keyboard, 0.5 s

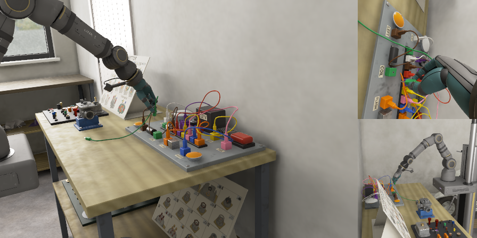R -101 257 1085, 41 87 -27, 33 13 93, 0, tips 14 31 104, 14 49 105, 6 37 53. Base. Camera 378, -2 26 96, 100 6 0

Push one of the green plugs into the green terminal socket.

> d2 f31 w12 i4 e5 l4 thumb 0 -4 2 index -1 3 1
